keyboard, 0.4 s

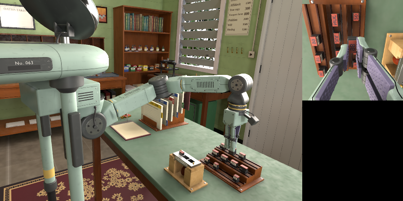R 333 383 758, 2 100 0, -85 2 -53, 12. Base. Camera 534, 1 27 96, 100 -4 0

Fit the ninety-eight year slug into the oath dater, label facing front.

> a85 s14 x12
